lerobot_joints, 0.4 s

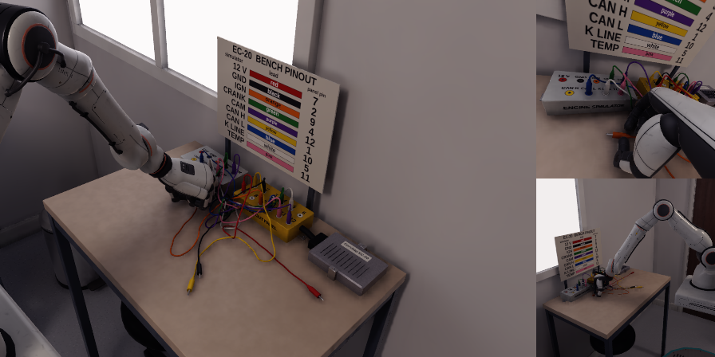R joints -24 41 104 98 -28 -25, 709 208 1, 19 24 -95, 79 -61 0, 6, tips 25 47 155, 25 87 157, 9 62 105, -14 57 94, -30 55 84. Torso joints 582. Base. Camera 57 -570 778, 65 51 -57, 65 -76 6
{"j1.pos": -23.6, "j2.pos": 41.4, "j3.pos": 104.5, "j4.pos": 98.2, "j5.pos": -28.2, "j6.pos": -24.7, "grip.pos": 4, "thumb_x.pos": 24.8, "thumb_y.pos": 47.0, "thumb_z.pos": 155.1, "index_x.pos": 25.2, "index_y.pos": 86.8, "index_z.pos": 157.1, "middle_x.pos": 8.8, "middle_y.pos": 61.6, "middle_z.pos": 105.3, "ring_x.pos": -13.6, "ring_y.pos": 56.8, "ring_z.pos": 93.6, "little_x.pos": -30.0, "little_y.pos": 55.2, "little_z.pos": 84.3, "t1.pos": 582.2, "forward.pos": 0.0, "left.pos": 0.0, "turn_left.pos": 0.0}

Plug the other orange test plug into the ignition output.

{"j1.pos": -23.5, "j2.pos": 42.2, "j3.pos": 104.4, "j4.pos": 96.2, "j5.pos": -28.1, "j6.pos": -22.6, "grip.pos": 4, "thumb_x.pos": 24.8, "thumb_y.pos": 47.4, "thumb_z.pos": 154.9, "index_x.pos": 25.1, "index_y.pos": 86.3, "index_z.pos": 156.9, "middle_x.pos": 8.6, "middle_y.pos": 61.9, "middle_z.pos": 105.6, "ring_x.pos": -13.7, "ring_y.pos": 57.2, "ring_z.pos": 94.2, "little_x.pos": -30.5, "little_y.pos": 55.6, "little_z.pos": 84.0, "t1.pos": 582.1, "forward.pos": 0.0, "left.pos": 0.1, "turn_left.pos": 0.0}
